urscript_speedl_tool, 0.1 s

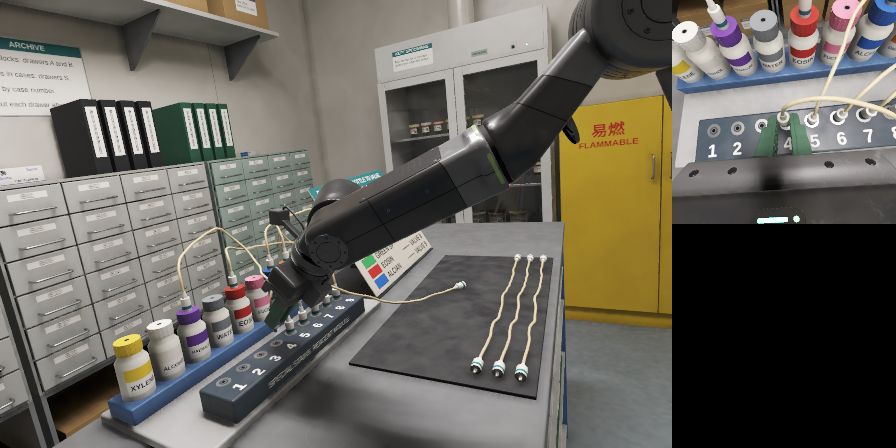R -130 256 608, -56 76 34, 55 2 84, 14. Base. Camera 356, -2 19 98, 99 13 0

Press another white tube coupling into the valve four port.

speedl(in_tool([0.002, 0.006, 0.007, 0.00, 0.00, 0.00]), a=5)
rq_move(255)
set_base([0.000, 0.000, 0.00])
